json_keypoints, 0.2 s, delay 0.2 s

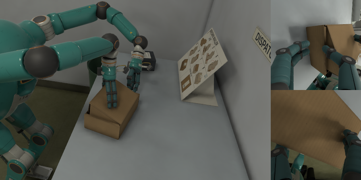R 518 -2 910, 6 -9 -99, 52 -85 11, 126, tips 0 -76 145, 12 74 147, -12 76 146. L 589 138 872, 4 -69 -72, -21 -71 67, 30, tips 0 24 146, 12 -23 146, -12 -23 147. Base. Camera 746 -788 1537, -12 81 -58, 97 23 12
{"right": {"points": [511.0, 9.7, 1029.6, 479.8, 60.2, 902.3, 555.9, -63.4, 918.3], "thumb": [0.0, -75.8, 145.1], "index": [11.5, 74.0, 146.5], "middle": [-11.5, 75.9, 146.2]}, "left": {"points": [583.9, 221.1, 958.7, 583.4, 120.2, 889.2, 594.1, 155.5, 855.7], "thumb": [0.0, 24.1, 145.7], "index": [11.5, -22.8, 146.4], "middle": [-11.5, -22.8, 146.8]}, "base": [0.0, 0.0, 0.000]}

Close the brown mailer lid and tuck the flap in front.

{"right": {"points": [504.8, 0.0, 1020.8, 470.5, 59.6, 898.6, 543.0, -66.0, 903.1], "thumb": [0.0, -71.8, 147.1], "index": [11.5, 74.2, 146.0], "middle": [-11.5, 67.4, 149.4]}, "left": {"points": [583.6, 219.5, 950.4, 583.9, 125.5, 873.7, 591.4, 151.0, 850.5], "thumb": [0.0, 13.4, 143.3], "index": [11.5, -22.9, 146.4], "middle": [-11.5, -23.5, 146.7]}, "base": [0.2, -0.2, 0.000]}
